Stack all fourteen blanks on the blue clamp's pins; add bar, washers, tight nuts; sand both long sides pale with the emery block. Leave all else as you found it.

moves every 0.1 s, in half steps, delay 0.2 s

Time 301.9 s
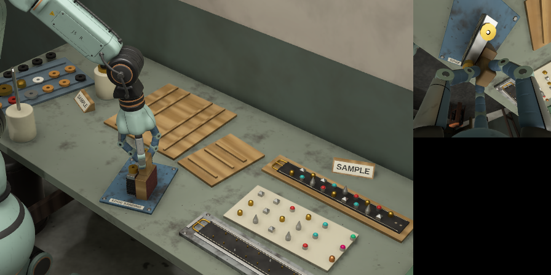C535 R469749588513599495594486469024t500488643i523508645m478508645e389638598

R523498573i465494480
R503498514502500502500t500501499
R481498449t500501500
R470498412
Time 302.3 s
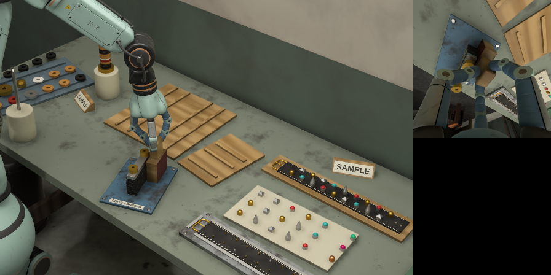C535 R474749604513599495594486469024t500488643i523508645m478508645e394639600

R468500404
R469500410500500502500
R474500426i465495480
R493500485
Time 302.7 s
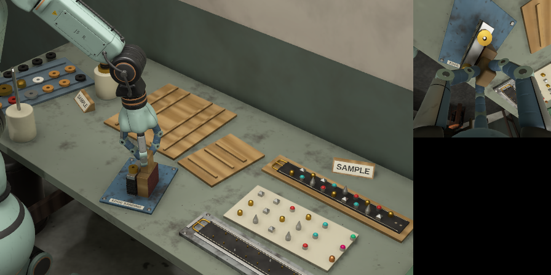C535 R468749586512599496594487469024t500488644i523508645m478508645e390638598

R514500550
R528500586
R532500596
R529500590500500502500
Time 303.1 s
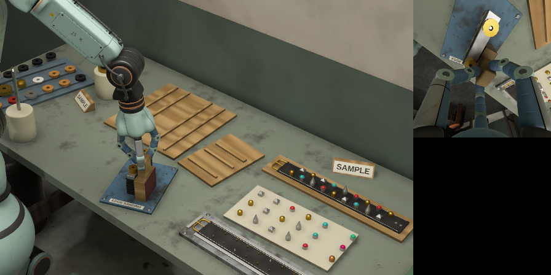C535 R468749587512599496594488469024t500488644i523508645m477508645e390638598

R524498575
R503498516
R484498450
R470498412
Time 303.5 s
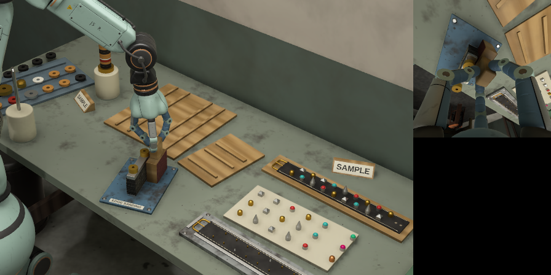C535 R474749604511599495594488469024t500488644i523508645m477508645e395640600

R468500406502500502500
R469500410
R475500428
R492500483
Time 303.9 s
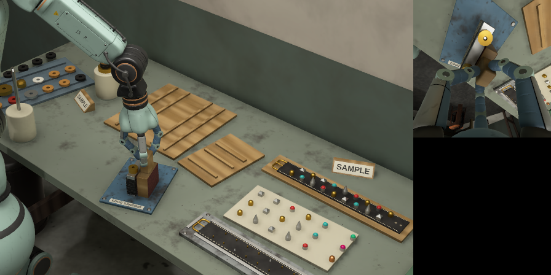C535 R468749586511599497594489469024t500488644i523508645m477508645e391638598

R516500550
R528500586498500502500
R532498594
R529498590
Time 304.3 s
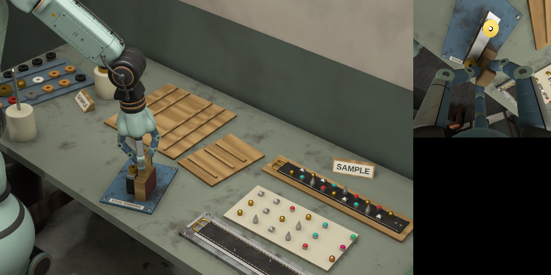C535 R469749587510599496594489469024t500488644i523508645m477508645e390638598

R524500575
R505500513502500502500
R483500448
R470498412
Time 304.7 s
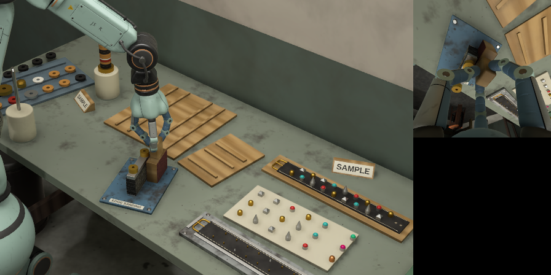C535 R474749604510599496595490469024t500488644i523508645m477508645e395640600

R470498412
R481498447
R492500481
hold
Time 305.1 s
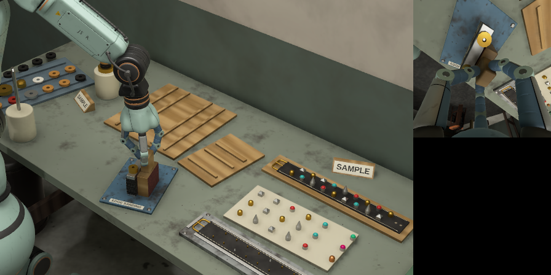C535 R469749587509600497595490469024t500488644i523508645m477508645e392639598

hold
R488498464
R480498441500500502500
R495500487
